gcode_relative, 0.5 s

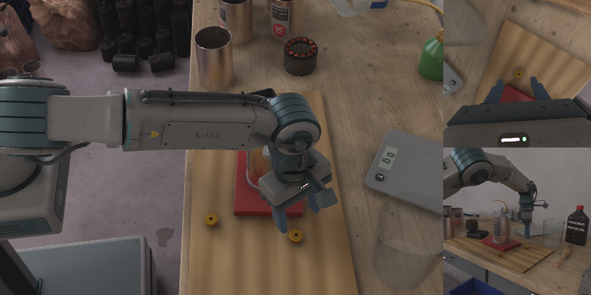R 634 -249 91, 8 -5 -100, -89 -45 -5, 58. Camera 502 -737 868, 2 65 -76, 99 -10 -6

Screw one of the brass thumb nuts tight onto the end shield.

G91 G1 X0.0 Y0.2 Z-26.0 A2.5 B3.8 C-3.8 S58.3
